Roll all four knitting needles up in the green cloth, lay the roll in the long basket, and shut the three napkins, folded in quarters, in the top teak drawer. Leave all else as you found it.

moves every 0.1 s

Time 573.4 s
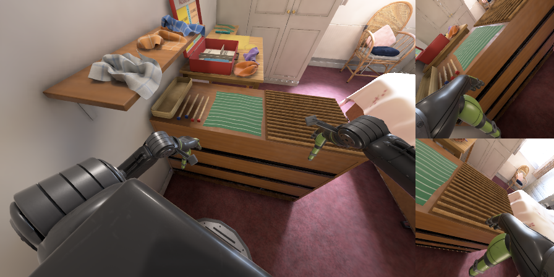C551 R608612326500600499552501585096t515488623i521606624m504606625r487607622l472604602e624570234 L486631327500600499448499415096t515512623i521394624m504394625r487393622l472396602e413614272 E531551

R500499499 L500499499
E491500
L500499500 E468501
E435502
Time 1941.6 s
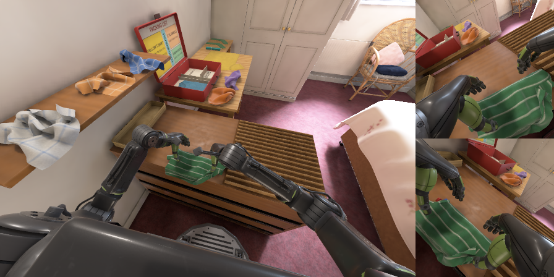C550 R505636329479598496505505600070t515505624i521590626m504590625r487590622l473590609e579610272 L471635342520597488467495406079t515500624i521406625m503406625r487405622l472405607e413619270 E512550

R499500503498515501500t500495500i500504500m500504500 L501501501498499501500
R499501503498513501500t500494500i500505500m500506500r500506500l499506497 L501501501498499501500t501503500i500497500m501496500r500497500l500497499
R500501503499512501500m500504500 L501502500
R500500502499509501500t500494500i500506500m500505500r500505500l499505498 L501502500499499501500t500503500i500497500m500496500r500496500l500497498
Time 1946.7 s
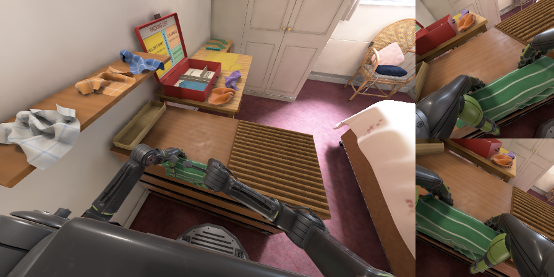C550 R499650321476597500531508595094t515492624i521601626m504602625r487602622l473598606e570619263 L466650332519597486469492405094t515508624i521398625m504399625r487398622l472399604e409620255 E512550

R500500498502500499500t500501500m500499500r500496500l499501500 L500500499502500499500t500499500i500501500r500504500l500503502
R499501497503500499500l499500500 L500501497504500499500
R499502496504500499500t500506502i500497501m500498501r500495500l500499501e501501499 L499502496505500499500t500494501i499503501m500502500r500506500l500505502
R499503495505500498500t500502500i500497500m500497500r501500500l500501499e502501498 L499502495505500498500t500489502i499506501m500504500
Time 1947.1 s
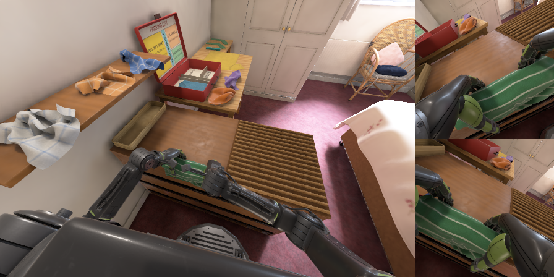C550 R498650320477597503531504595092t515494625i521601626m504601625r487598622l472598606e570619263 L465650332520597490469497405091t515506624i521400626m504400625r487403622l472402606e408620252 E512550

R499503495506500498500t500506501i500498500m500497500r500497500l500499501e501502496 L499503495505500498500t500483502i500509501m500505500r500503500l500502501
R499504495506500498500t500511501i500496501m500496500r500498500 L499503495506500498500t500489501r500502500l500501501
R499504495506500498500t501518501i500492501m500494500r500497500l500499500 L499503495506500498500t500492500i500504500m500504500r500503500l500502501
R499503495506500498500t501511501i500494501m500495501 L499503495506500498500t500511498i500495499m500501500r500501500l500501500
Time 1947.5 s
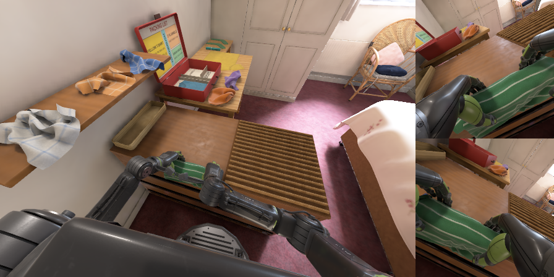C550 R498652318481597514531492595070t515510626i521592627m504597625r487596622l473595607e570620261 L465652330524597500469508405068t515490626i521409626m504405625r487406622l472406607e407620244 E512550

R499503496506500499500t500509500i500495500m500495501r500497500l500498501 L500503496506500498500t500513498m500499500r500497500l500497499
R500502497506500498500t499484498i500507498m500502500r500504500l499504499 L500502497506500498500t500512498i500494499m500496500r500494500l500495498
R500501498506500498500m500503500r500504500 L500500499507500498500r500494500l500497499
R500500499507500498500t500484499i500507499m500505500r500505500l500504498 L500499499508500498500t500504500i500497500m500497500l500498499
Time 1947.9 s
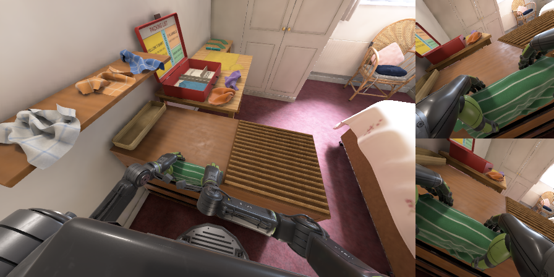C550 R498652318484596524531482593085t515498625i521598625m504598625r487598622l472598606e570621259 L464652329527596510469519407087t515504624i521402625m504401625r487400622l472401605e406619238 E512550

R501499499508500498500m500502500 L501498499508500498500i500498500r500499500
R501498499508500498500t500497500i500503500m500502500r500503500l500503498 L501498499508500498500t500503500i500498500m500498500r500499500l500498499
R501498500508500497500e500500501 L501498500508500497500t500501500
R500498500508500497500t500498500i500502500m500502500r500502500l499503498 L500498500508500497500t500502500i500498500m500498500r500498500l500498499
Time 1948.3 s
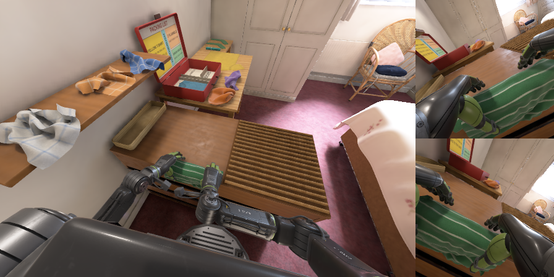C550 R498652318489593535530469590093t515493625i521602625m504601626r487602622l473598606e570621258 L465652330531593522470531410093t515507624i521399625m504399625r487398622l472399604e406618232 E512550

R500497500509500498500m500502500l499504498 L500498500508500497500
R501498499508500498500t500497499i500502500m500503500r500502500l499505497 L501498499508500497500t500502499i500498499m500497500r500498500l500498499
R501499499508500498500r500502500 L501498499508500498500i500499500
R501499499507500498500t500501500i500501500m500501500r500499500l500502499 L501499499508500498500t500499500i500501500m500501500r500501500l500501500
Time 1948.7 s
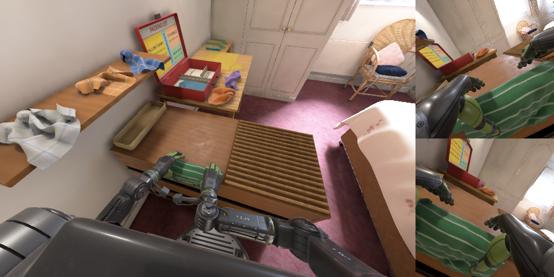C550 R498651318491588547528457586096t515491624i521602625m504604626r487604622l473600605e570622257 L465651330534588533472543414096t515509624i521396625m504396625r487396622l472398603e406616228 E512550

R500500499507500497500t500501501i500499500m500498500 L500500499507500498500l500501501
R500500499507500498500t500503501i500497500m500496500r500497500l499500500 L500500498506500498500t500496501i500503500m500501500r500503500l500502501
R500500498506500498500t500507501i500499500m500499500 L500500497506500498500t500493502i500503501m500501501
R500501497506500498500t500504500i500499500m500497500r500497500l500498501 L500500497507500498500t500497500i500503500m500504500r500504500l500501500
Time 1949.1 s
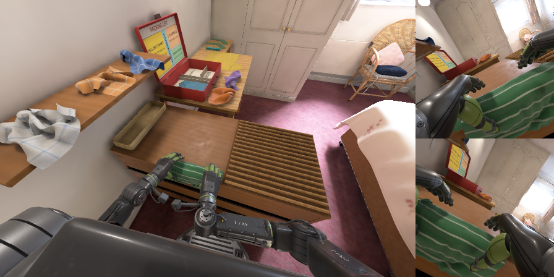C550 R498651318495583555527448581089t515497625i521601625m504601626r487601622l472600605e570622256 L465651329537583541473552419089t515504625i521400626m504398626r487400622l472400605e405615225 E512550

R499501496507500498500t500501500i500498500m500499500e498500500 L500501497507500498500t500495501i500503501m500502500l500502501
R499501495507500498500t500506501i500493501m500496500r500496500l500497501 L499501496506500498500t500499499i500503499m500503499r500503500l500499500
R499501496506500498500t500501500i499500500m500500499 L499501496506500498500t500498500i500501500m500501500r500504500l500504502
R499501496505500498500t500506501i500499501m500499500r500497500l500498501 L499501496506500498500t500493501i500503501m500503501r500504500l500505502
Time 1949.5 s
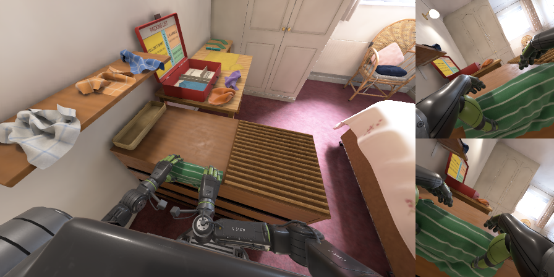C550 R498652314497578562525440576082t515500625i521596626m504598625r487597622l472597606e570623254 L465652326539578548475560424083t515501625i521404626m504402625r487404622l472401605e404613221 E512550

R499501496505500499500t500499499i500498499m500496500r500497500l500498501 L500501495505500498500t500499500i500501500m500502500r500505500l500505502
R499501496505500499500t500500499i500498499m500495500r500496500l500497502 L500501495505500499500t500494500i500504500m500503500r500503500l500503501
R500500496505500499500t500499499i500499499m500495500 L499501496504500499500t500501499i500501499m500504500
R500500497504500499500t500502500i500496500m500495500r500496500l500497502 L499500497504500499500t500499499i500502499m500505500r500502500l500502501
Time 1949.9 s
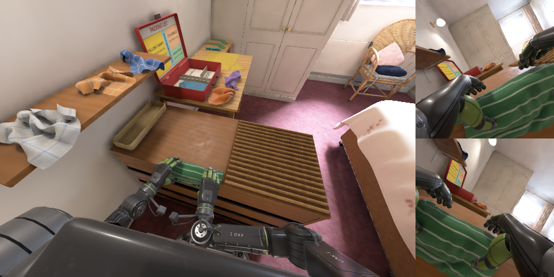C550 R497652313499573569524434571079t515500625i521595625m504593625r488592622l472594607e568624253 L464652324541573554477566429075t515497625i521407626m504406625r487408622l472407607e403612219 E512550

R500501498503500499500t500504500i500495500m500495500 L500500498503500499500t500499500i500503500m500505500l500502501
R500501498502500499500i500496500m500497500 L501501499502500499500t500499500i500501500m500501500r500504500l500504502
Rt500505500i500498500 L501500500t500492500i500504500m500502500r500504500l500504501
Rt500501500 L501499500501500500500t500497500i500502500m500501500r500500499l500499500
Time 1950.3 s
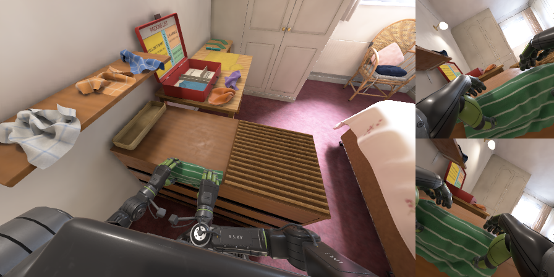C550 R497652312500571570523432569069t515505625i521590625m504589625r488590622l473590609e568624252 L464652324542571557478569431067t515492625i521411625m504410625r488412622l473411609e402611219 E512550

Rt500505500i500496500m500498500 Lt500490500i500506500m500504500r500498500l500498499
Rt500499500i501500500m499500500 Lt500504500i500499500m500501500l500499500
Ri500501500m500501500 Li500498500l500499500
Rm500501500 Lm500499500
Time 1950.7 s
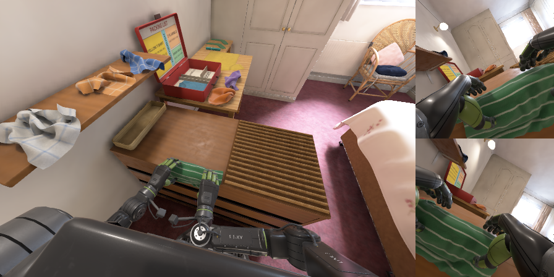C550 R497652312500571570523432569069t515505625i521589625m504589625r488590622l473590609e568624252 L464652323542571557478569431068t515494625i521411626m504411625r487410622l472408608e402611219 E512550

R501500501
R502500502
hold
hold
hold
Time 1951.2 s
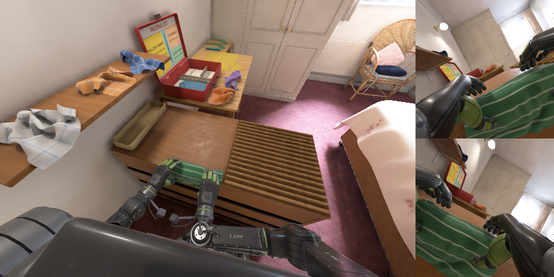C550 R497652312500571570523432569070t515505625i521589625m504589625r488590622l473590609e568624252 L464652323542571557478569431069t515495625i521411626m504411625r487410622l472408608e402611219 E512550

R501500501502500499500t500502500i500498500m500499500r500498500l500499500 L501500501502500500500t500498500i500501500m500501500r500502500l500502501
R501500501504500499500t501510500i500494500m500497500r500496500l500497500 L501500501504500499500t500490500i500505500m500503500r500505500l500504501
R501501502506500499500t500503500i500496500m500496500 L501501502505500498500t500499500i500499500m500501500r500504500
R501502502507500498500t500506500i500496500r500496500l499499499 L501501502506500498500t500493500i500504500m500503500r500506500l500505500
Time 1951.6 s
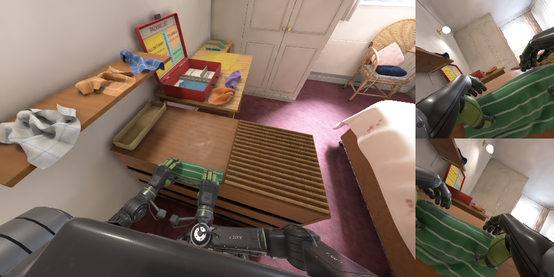C550 R498652313501567574522427565060t515511625i521585625m504587625r488586622l474584610e567624252 L464652324543567560479573435061t515490625i521413626m504413625r487414622l472412609e402612220 E512550

R501502502507500498500t499500500m500496500r500497500l499502499 L501502502507500498500t500499500i500504500m500504500r500503500l500503500
R501502502507500498500t500506499i500496500m500498500r500496500l499500498 L501502502507500498500t500494500i500503500m500502500r500503500l500502500
R501501502506500498500t500501500m500496500l499504498 L502501502507500498500t500499500i500503500m500504500r500502500l500502500
R501501502506500498500t500506500i500496500r500496500l499498498e496499504 L502501502506500498500t500495500i500503500m500502500r500504500l500504500
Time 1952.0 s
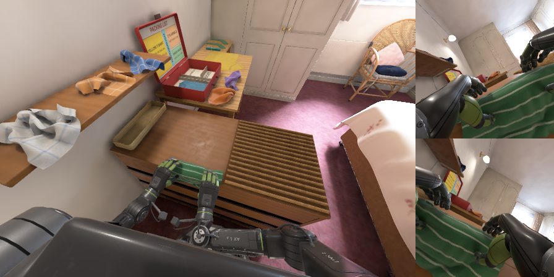C550 R498653314503559581519420557053t515514624i521581625m504583625r488582622l473583610e566625252 L465653325545559567481580443054t515486625i521417626m504416625r488418622l473416609e403613222 E512550

R502501502505500498500t500501500m500496500 L501501501504500498500t501487498i500508499m500505499r500504500l500504500
R502500502503500499500t500506499i500497500m500498500r500496500l500495500 L501500501503500499500t500497500i500505500m500505500r500504500l500503500
Rt501514497i500492499m500496499r500494500l500495500 Lt500499500i500502500m500502500r500505500l500505500
R500499500t500502500i500498500m500499500r500494500l500495500 Lt500494499i500504500m500503500r500506500l500506500
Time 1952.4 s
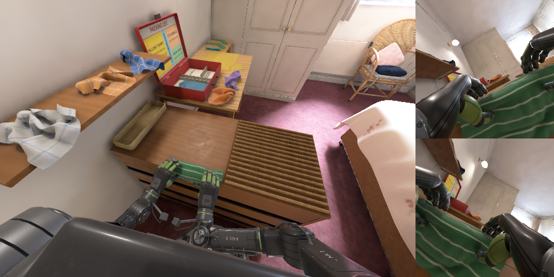C550 R498653314504555584518417553045t515519624i521577625m504580625r488578622l473580609e565624253 L465653325546555570483583447042t516480624i521423625m504422625r488422622l473420609e404614223 E512550

R500499499t500508499i500494499m500496499r500495500l500495500 L500499500500500500500t500499500i500501500m500501500
R500498499t501516496i500490498m500493499r500496500l500496500 L500498499t500493499i500505500m500503500r500503500l500503500
R501498499501500500500t502523493i500487497m500491498l500497500 L500497499t499501500i500501500m500501500r500502500
R501498499t502518494i500489498m500492499r500496500l500496500 Lt500492498i500505499m500503499r500502500l500502500
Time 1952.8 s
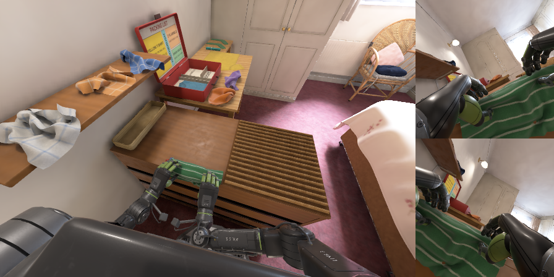C550 R498653314504555584518417553021t516534621i521567624m504573624r488572622l473574609e565625253 L465653325546554570483583447035t516475624i521427625m504424625r488428622l473426609e403613223 E512550

R501497500t500507499i500495500m500495500r500495500l500495500 L501498499t501483496i500510498m500505499r500502500l500502500
Rt499500501i500497500m500498501r500495500l500495500 L501498499t502482495i500510498m500505499
R501498500t498490505i500503502r500495500l500495500 L500497499t499508502i500499501m500503501
R501498500499500500500t498487504i500505502m500501501r500496500l500496500 Lt499505502i500497501m500499501r500503500l500503500
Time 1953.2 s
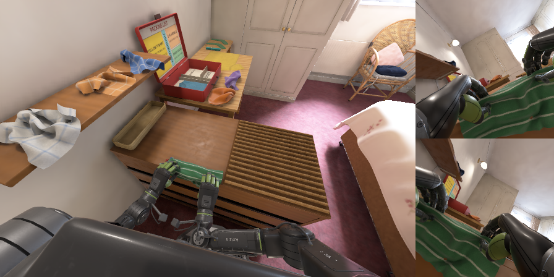C550 R498652314504554584518417553010t516539621i521562624m504567624r488565622l473567609e565625253 L465652324546554570483583447018t516465622i521435624m504429624r488430622l473428609e403613222 E512550

Rt499489503i500504501m500501501r500499500l500499500 L501499500t499502501i500499500m500500501r500504500l500504500
R501499500499500500500m500500501r500502500l500502500 L501499499499500500500t500494499i500503500m500501500
R500498500498500501500t500496501i500501500m500499500r500504500l500503500 L500498499498500501500t500503501i500501501m500504500r500500499l500500499
R500498500t500499500i500502500m500500501r500500499l499500500 L500497499498500501500t500498500m500502500r500501500l500501500
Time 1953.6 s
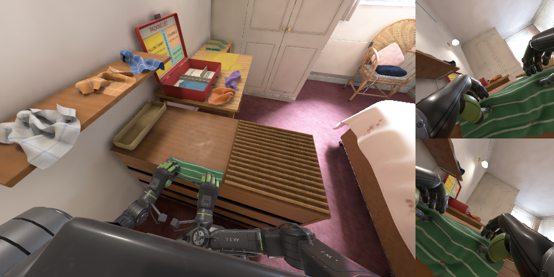C550 R498651313504556583518418554023t515528624i521566625m504567625r488566622l473568609e565624253 L464651324546556569482582446020t515468623i521434625m504430625r488434621l473432609e403612221 E512550

R501498500498500501500t500505499i500499500m500499500r500497500l500497500 Lt501487496i500506498m500505499r500502500l500502500
R501498499t500502500i500498500m500497500r500499500l500499500 L501498500498500501500t502482494i500509497m500505498r500503500l500503500
R501498499498500501500t501507499m500498499r500498500l500498500 L501497500497500501500t500506502i500500501m500504501r500501500l500501500
R500498499497500501500t500500501i500497501m500497500r500499500l500499500 L500497499497500501500t500505502i500499501m500500501r500503500l500503500
